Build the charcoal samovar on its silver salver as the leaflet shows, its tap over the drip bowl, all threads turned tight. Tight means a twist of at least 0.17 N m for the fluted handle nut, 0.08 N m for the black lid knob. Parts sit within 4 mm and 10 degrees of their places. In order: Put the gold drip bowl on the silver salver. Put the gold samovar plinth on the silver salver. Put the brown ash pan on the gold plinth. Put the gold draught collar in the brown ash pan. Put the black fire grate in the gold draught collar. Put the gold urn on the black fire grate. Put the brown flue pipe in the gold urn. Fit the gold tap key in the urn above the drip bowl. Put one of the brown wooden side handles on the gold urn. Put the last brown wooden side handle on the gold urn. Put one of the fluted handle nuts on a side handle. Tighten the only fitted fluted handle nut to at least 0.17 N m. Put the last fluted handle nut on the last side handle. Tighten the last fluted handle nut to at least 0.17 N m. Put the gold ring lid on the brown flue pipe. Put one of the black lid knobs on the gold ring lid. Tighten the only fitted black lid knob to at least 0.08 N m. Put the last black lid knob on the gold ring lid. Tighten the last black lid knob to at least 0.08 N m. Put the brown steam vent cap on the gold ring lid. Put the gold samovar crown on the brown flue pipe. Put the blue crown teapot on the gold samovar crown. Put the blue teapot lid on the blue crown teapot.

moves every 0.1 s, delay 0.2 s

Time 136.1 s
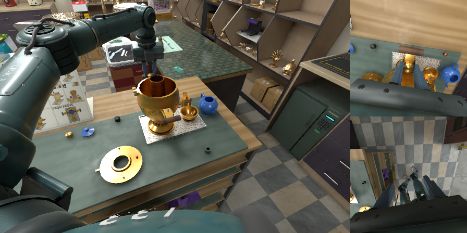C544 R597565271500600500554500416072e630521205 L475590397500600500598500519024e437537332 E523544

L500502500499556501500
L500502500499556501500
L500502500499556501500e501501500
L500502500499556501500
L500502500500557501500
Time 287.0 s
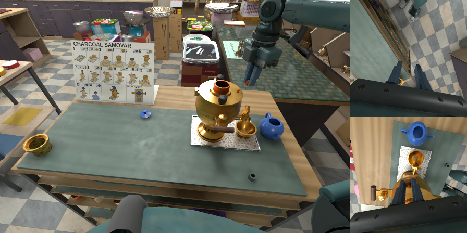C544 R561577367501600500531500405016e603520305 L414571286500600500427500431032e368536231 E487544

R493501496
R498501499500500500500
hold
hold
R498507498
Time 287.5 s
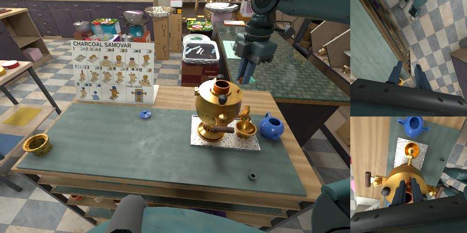C544 R554573362500600500534500406016e602518304 L414571286500600500427500431032e368536231 E487544

R496514497
R497513498e499501501
R499508499
R500505500
R502506500
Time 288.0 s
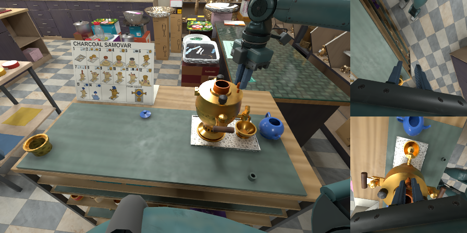C544 R553578361501600500534500406016e602519305 L414571286500600500427500431032e368536231 E487544

R501509500
R500510500
R500506501
R500502502
R500501502
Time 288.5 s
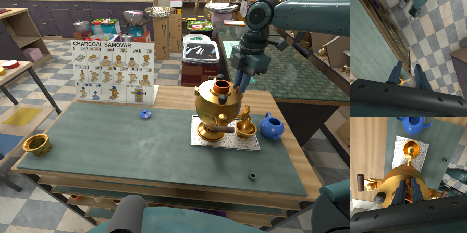C544 R553582361500600500534500406016e602520305 L414571286500600500427500431032e368536231 E487544

R500501503
hold
hold
hold
R500501500500500500510 L492508510500496500540
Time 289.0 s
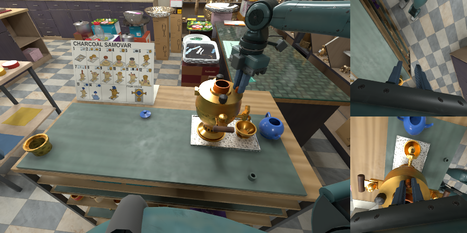C544 R553582362500600500534500406016e602520305 L414571286500600500427500431032e368536231 E487544

L483517521500491500540
L476524529500487500540
R500498500 L473527533500486500540
R500487500 L472527534500486500540
R500477499 L471528535501485501533
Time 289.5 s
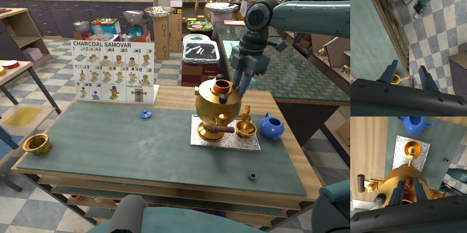C544 R553582362500600500534500406026e602520305 L406579296500600500438500421059e368538233 E487544

R499474491 L472528535501485501500
R499476481 L472528535501485500500e504505520
R500486467 L471527535501485500500e507505523
R500497456e521501479 L472527535501485501500e509506525
R500501453e522504478 L472527535501485501500
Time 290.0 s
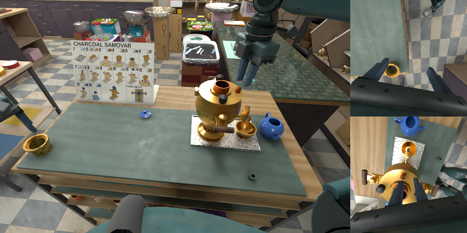C544 R553571356500600500533500406026e604518302 L390595315500600500463500407096e370543242 E487544

R499501452e521506479 L472527535501485500500
R499502452e519508480 L472528535501485500500
R499502454 L473527534500485501500
R499501462 L481525525500489501500
R500501472 L490523514501494501500
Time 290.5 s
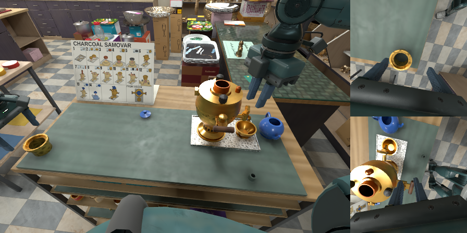C544 R553571330500600501534500406026e616520291 L374610334500600500491500400096e377547258 E487544

R500501484 L496514506
hold
hold
hold
L502509499
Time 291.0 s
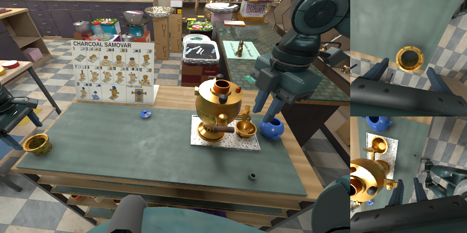C544 R552571320500600500533500406026e620523286 L370618340500600500499500400096e383552267 E487544

L504519498
L504523498
L502521499
L500513500
L500504500
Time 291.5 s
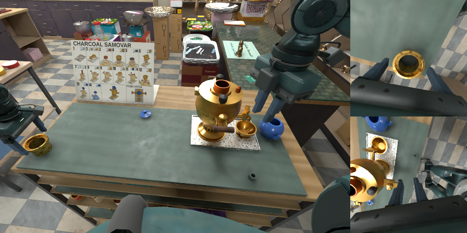C544 R552571320500600500533500406026e620523286 L371625339499600500500500400096e383555267 E487544

hold
hold
L500500500500500499460
L500500500500500499460
L500500500500500500460
L500500500500500500460
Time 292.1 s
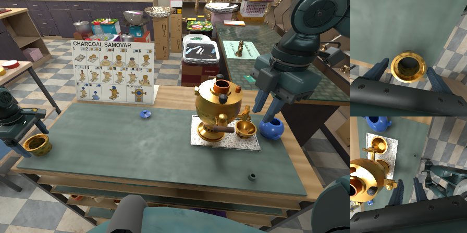C544 R552571320500600500533500406026e620523286 L371628339500600500500500400096e384556267 E487544

L500500500500500500460
L500500500500500500490
L500497500500500500490
L501485500500500500490
L502469498
